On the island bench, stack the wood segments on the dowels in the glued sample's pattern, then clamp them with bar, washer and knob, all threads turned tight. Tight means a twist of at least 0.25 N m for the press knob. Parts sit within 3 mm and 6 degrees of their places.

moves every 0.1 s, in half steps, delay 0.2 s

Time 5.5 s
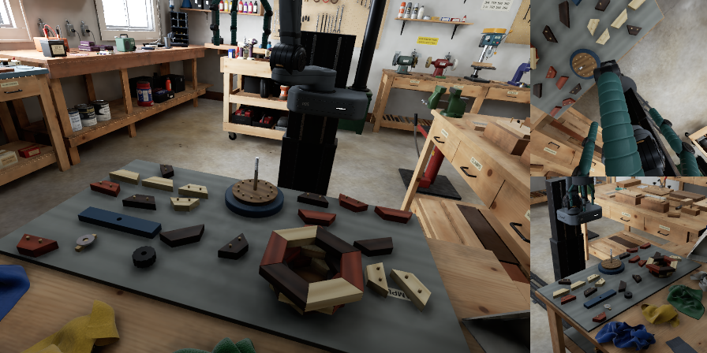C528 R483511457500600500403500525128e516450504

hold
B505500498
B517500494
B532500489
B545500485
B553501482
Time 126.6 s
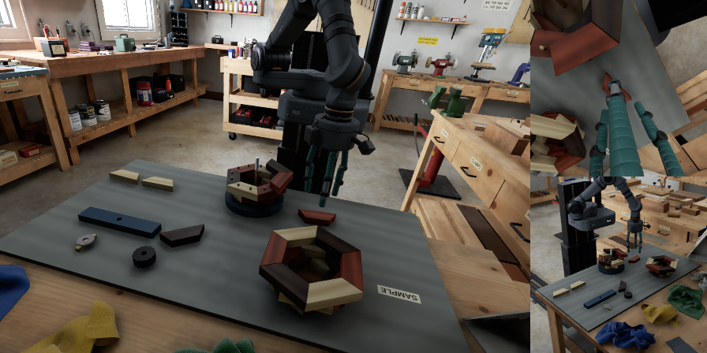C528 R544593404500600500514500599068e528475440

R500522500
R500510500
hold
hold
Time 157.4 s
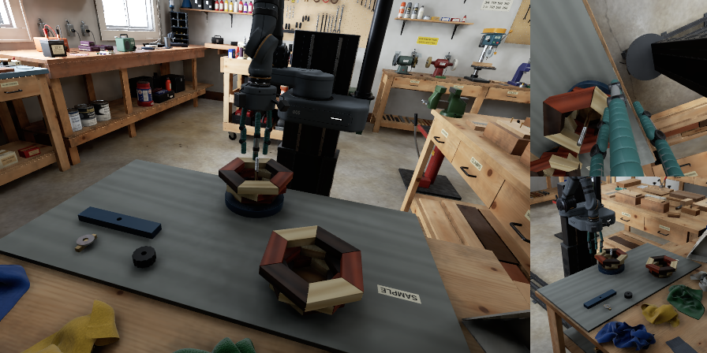C528 R499585448500600496492504600062e503458478

R500498512512500500500
R500498507
hold
hold
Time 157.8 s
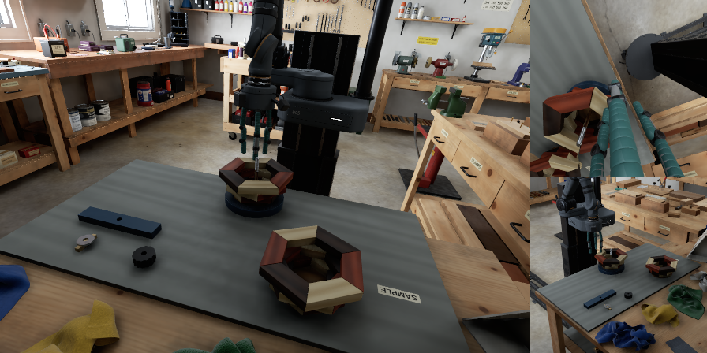C528 R499584449500600497493503600061e503458480

hold
R498494492502500501508
R492484483502502501500
R469476462501504498500
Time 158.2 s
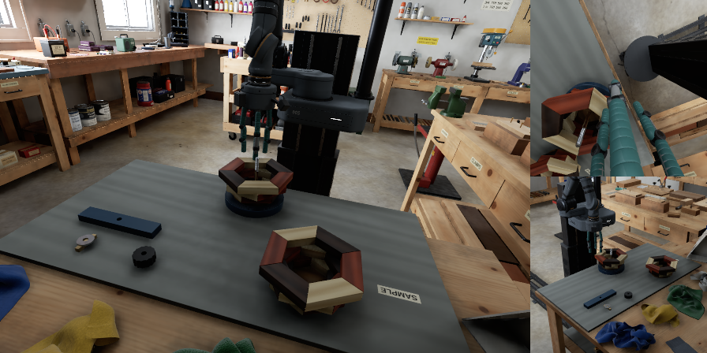C528 R499584450500600499493501600062e503458479

R444474442501508498500
R420484424500510500500
R402496415501512503500
R392502412501514503500e445542440
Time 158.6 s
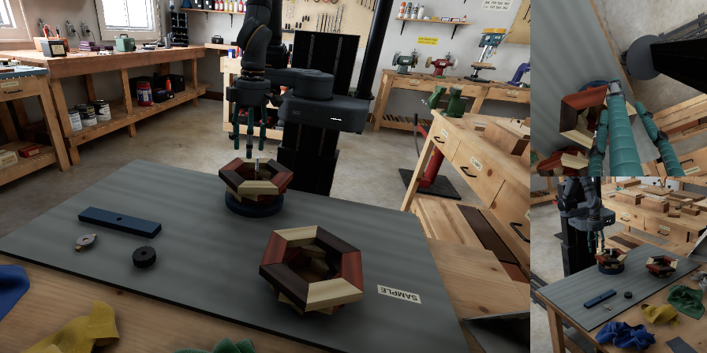C528 R492579442501600500496500600070e499458477

R391504414499514502500
R389512417499514502500
R386522415498512503500
R387542413498512503500
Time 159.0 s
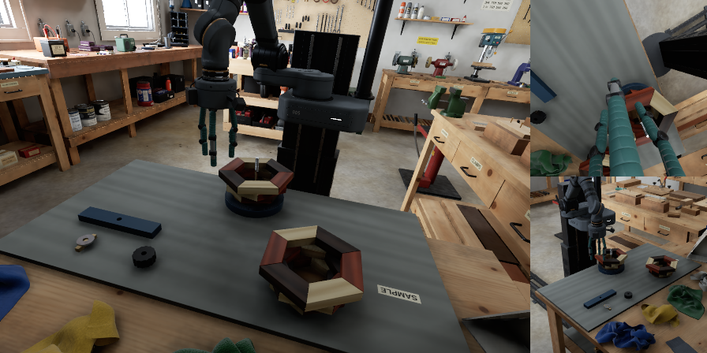C528 R470579423501600501506499600070e487466464

R386558415498514503500
R386568418498514503500
R390570420498512503500
R403562428498510503500
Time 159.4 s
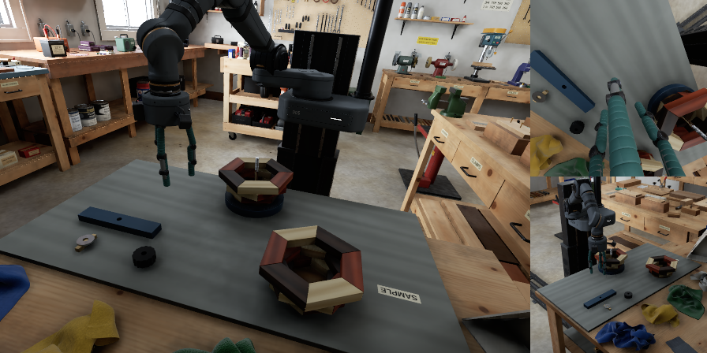C528 R446587405502600501516499599070e472482447

R419550440497508505500
R449532461497506505500
R475516480
R488504493
